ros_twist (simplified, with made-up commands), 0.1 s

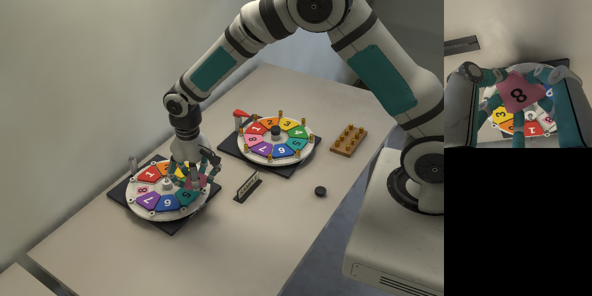R 601 26 123, -1 0 -100, 96 28 -1, 60, tips 0 -37 146, 31 -10 146, 23 31 146, -21 32 146, -29 -9 146. Base. Camera 99 715 912, 40 -66 -63, -89 -46 -7

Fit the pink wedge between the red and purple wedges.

twist: {linear: {x: 0.227, y: 0.131, z: 0.003}, angular: {x: 0.00, y: 0.01, z: 0.74}}
gripper: {position: 0.045}
thumb: {thumb_x: 0.000, thumb_y: 0.000, thumb_z: 0.000}
index: {index_x: 0.000, index_y: 0.000, index_z: 0.000}
middle: {middle_x: 0.000, middle_y: 0.000, middle_z: 0.000}
ring: {ring_x: 0.000, ring_y: 0.000, ring_z: 0.000}
little: {little_x: 0.000, little_y: 0.000, little_z: 0.000}
cmd_vel: {linear: {x: 0.000, y: 0.000}, angular: {z: 0.00}}
